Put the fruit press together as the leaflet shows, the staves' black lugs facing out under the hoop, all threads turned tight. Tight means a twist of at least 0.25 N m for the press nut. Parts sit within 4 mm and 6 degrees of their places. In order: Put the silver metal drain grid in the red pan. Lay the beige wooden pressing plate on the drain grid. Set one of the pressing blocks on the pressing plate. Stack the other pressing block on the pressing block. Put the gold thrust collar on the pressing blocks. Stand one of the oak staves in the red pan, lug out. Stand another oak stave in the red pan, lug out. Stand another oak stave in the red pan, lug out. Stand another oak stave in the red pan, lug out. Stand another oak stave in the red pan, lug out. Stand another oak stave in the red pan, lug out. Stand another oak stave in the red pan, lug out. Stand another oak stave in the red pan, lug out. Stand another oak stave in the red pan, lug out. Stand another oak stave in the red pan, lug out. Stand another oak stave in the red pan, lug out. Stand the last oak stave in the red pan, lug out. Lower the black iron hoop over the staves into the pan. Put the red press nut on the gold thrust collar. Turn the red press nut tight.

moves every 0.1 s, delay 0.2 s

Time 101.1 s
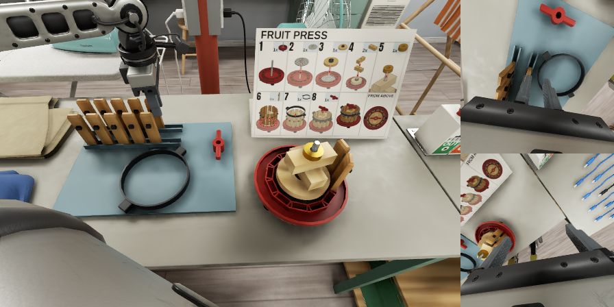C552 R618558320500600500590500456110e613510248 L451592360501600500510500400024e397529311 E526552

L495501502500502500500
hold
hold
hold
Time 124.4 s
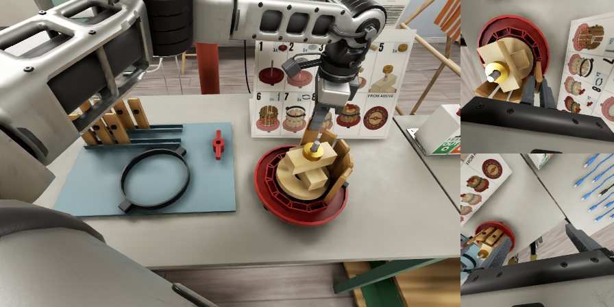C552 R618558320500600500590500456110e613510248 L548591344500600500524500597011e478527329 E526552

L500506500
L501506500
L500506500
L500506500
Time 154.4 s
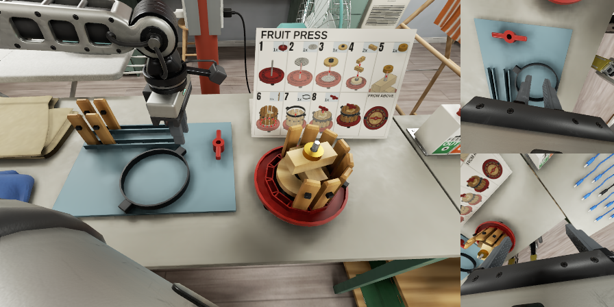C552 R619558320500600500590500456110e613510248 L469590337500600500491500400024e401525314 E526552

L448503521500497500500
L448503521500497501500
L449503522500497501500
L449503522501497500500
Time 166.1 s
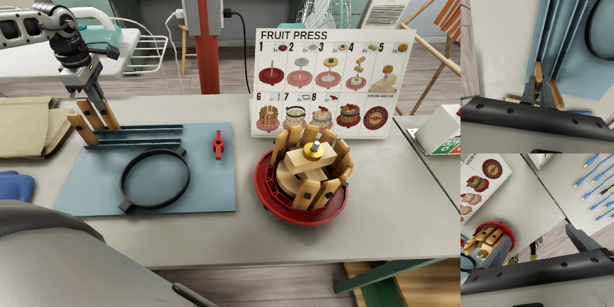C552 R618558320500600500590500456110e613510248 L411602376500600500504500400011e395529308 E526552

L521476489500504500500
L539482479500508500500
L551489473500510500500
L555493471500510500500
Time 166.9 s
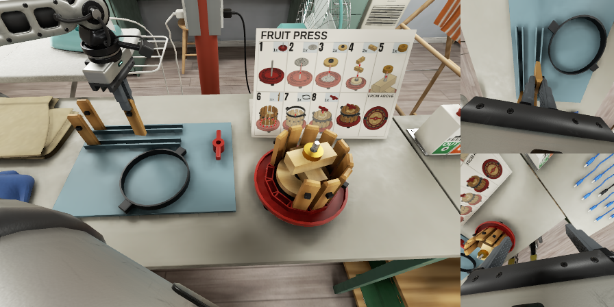C552 R618558320500600500590500456110e613510248 L443591359500600500482500402011e394527307 E526552

L557496469500511500500e522494522
L557496470499511500500
L556496470499511500500
L556496470500511499500
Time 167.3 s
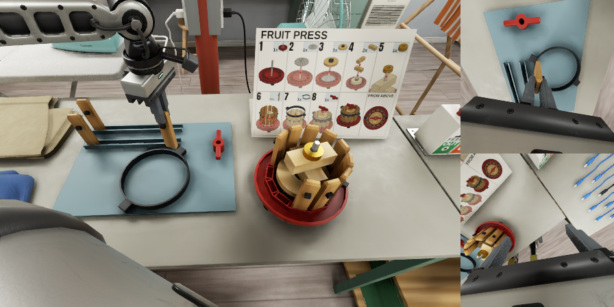C552 R618558320500600500590500456110e613510248 L468589346499600500466500406011e403524316 E526552

L557495470500511499500e543491526
L557495470500510499500
L557496470500510500500
L556496470499511500500
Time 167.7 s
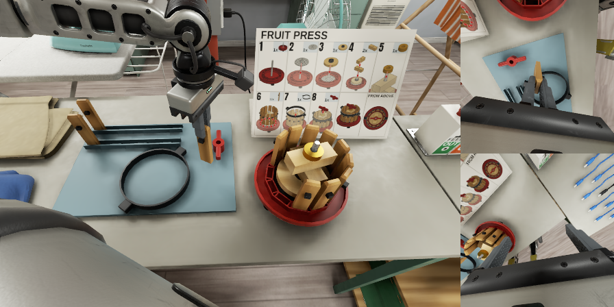C552 R618558320500600500590500456110e613510248 L492587332500600501452500413011e421521327 E526552

L556496470499511500500
L556496471500511499500
L555496471500511499500e559496503
L550499473500510499500e555496498
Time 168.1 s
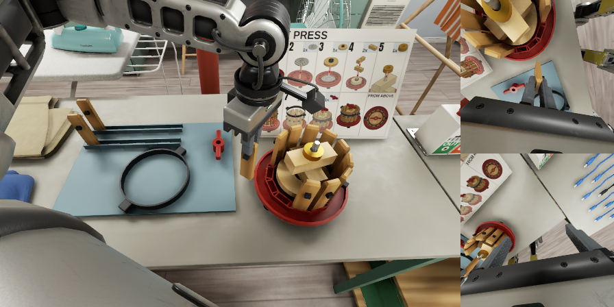C552 R618558320500600500590500456110e613510248 L516585319499600500438500421011e446520333 E526552

L532509483500506499500
L513517493
L503514499
L500506501500500500500
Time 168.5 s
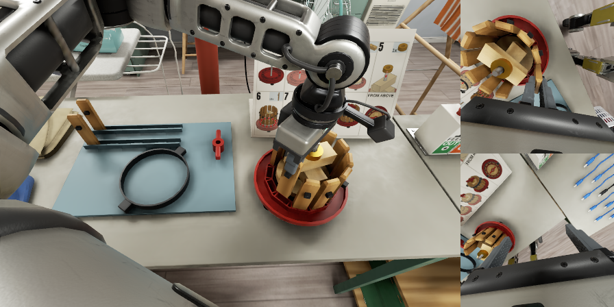C552 R618558320500600500590500456110e612510248 L530588311500600500431500428011e463521333 E526552

L500501501
hold
hold
hold
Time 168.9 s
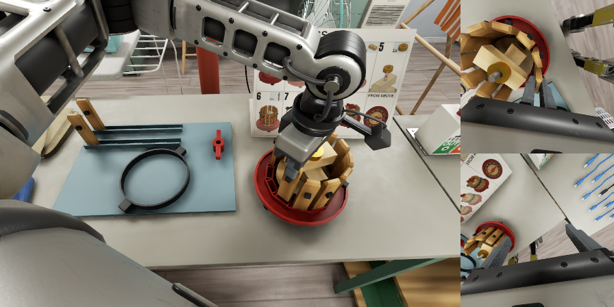C552 R618558320500600500590500456110e613510248 L531590312500600500431500428011e463521333 E526552

L499502500
L499504499
L499506499
L500506500
L500506500
L500506500
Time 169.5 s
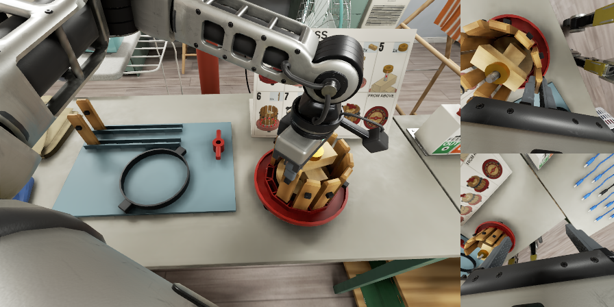C552 R618558320500600500590500456110e613510248 L530592311500600500431500428011e463523333 E526552

L499506500
L500505500
L500505500
L500506500
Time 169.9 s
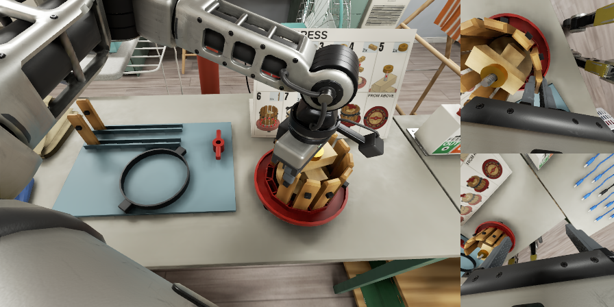C552 R618558320500600500590500456110e613510248 L530594311500600500431500428011e463524333 E526552

L500505500
hold
hold
L500501501500500500510
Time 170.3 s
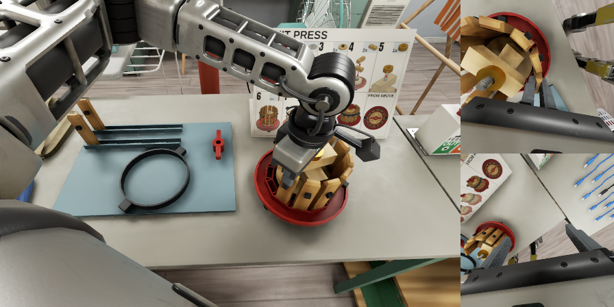C552 R618558320500600500590500456110e613510248 L531596311500600500431500428011e464525333 E526552

L499501501500500500506
hold
hold
L500496500
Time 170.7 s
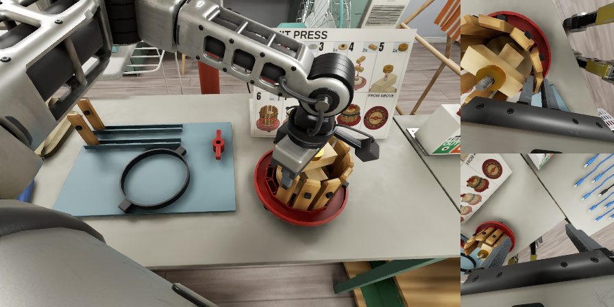C552 R618558320500600500590500456110e613510248 L530597311500600500431500428017e463525333 E526552

L499484500
L493474502500499500500
L476476509500496500500
L459485516500493500500
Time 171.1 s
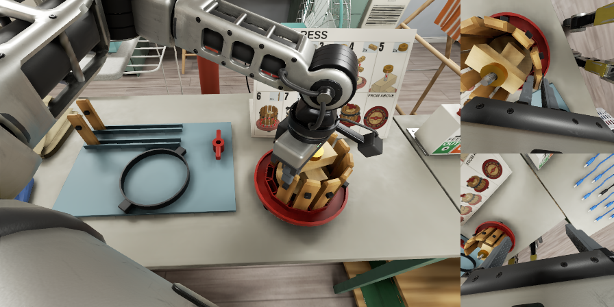C552 R618558320500600500590500456110e613510248 L529591312500600500431500427017e461522333 E526552

L450495519500491500500
L447501519500491500507
L447503519500491500500e442501490
L447503520500491501500e445500485
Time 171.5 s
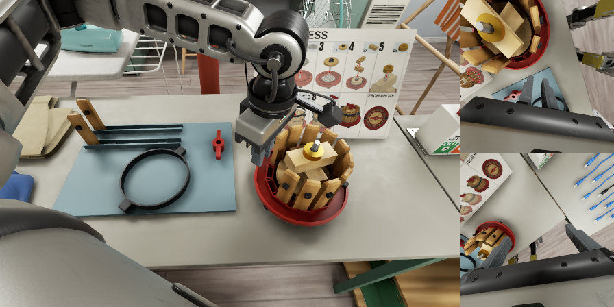C552 R618558320500600500590500456110e613510248 L510587319501600500440500420024e439520333 E526552

L448503520500491501500e447502481
L448503519500491501500e448505477
L447502520500491500500
L447503520500491501500
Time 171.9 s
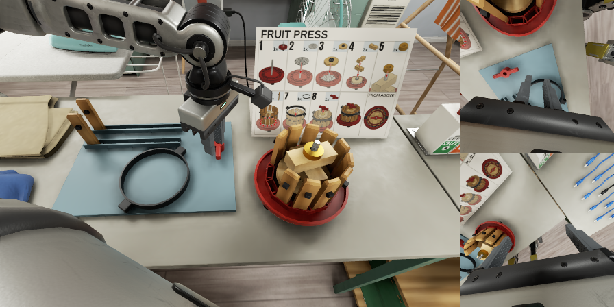C552 R618558320500600500590500456110e613510248 L487588328500600500452500412024e415522325 E526552

L447503519500490501500
L448503519500490501500
L447503520500491500500
L447503520500491500500
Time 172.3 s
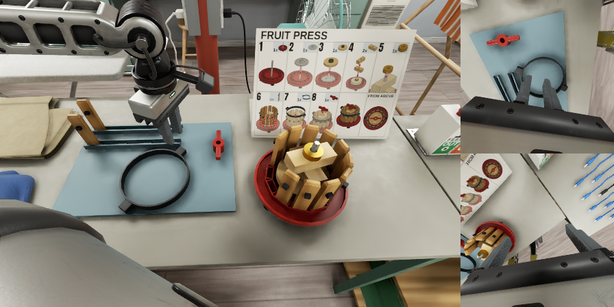C552 R618558320500600500590500456110e613510248 L464590336500600500465500406024e397526311 E526552

L447503520500491501500
L448502520500491501500
L448502520500491500500
L447503519500491500500
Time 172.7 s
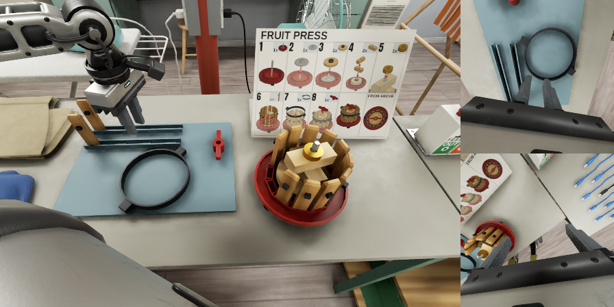C552 R618558320500600500590500456110e613510248 L442591345500600500478500403024e387528298 E526552

L447503519501491501500
L448503520501490501500
L448503520500490500500e498503493
L450503518500491500500e500503497
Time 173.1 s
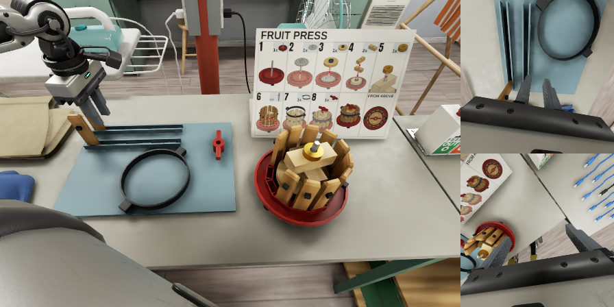C552 R618558320500600500590500456110e613510248 L419592354500600500491500400024e383529291 E526552

L460502515500493501500e501501500
L472501511501495501500e501500502
L486500506
L495500502
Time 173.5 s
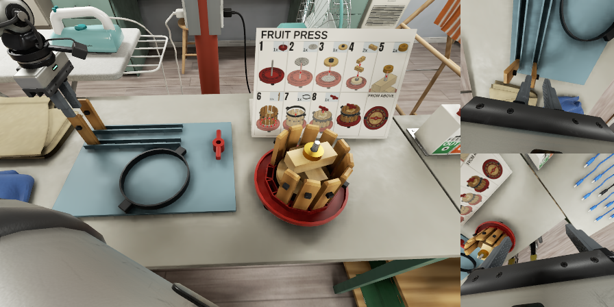C552 R618558320500600500590500456110e613510248 L401593360500600500502500400024e383530291 E526552

hold
hold
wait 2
L500501500
L500509501499499500500
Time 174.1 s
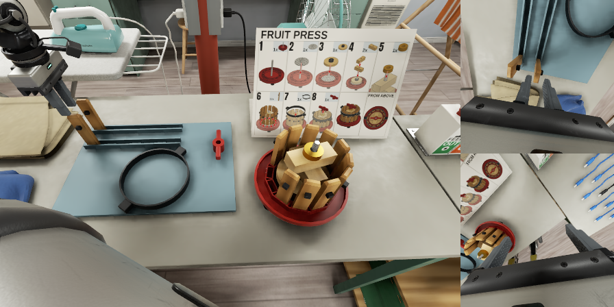C552 R618558320500600500590500456110e613510248 L400593361500600500503500400024e383530291 E526552

L499517501
L499520500
L500518500
L501513500
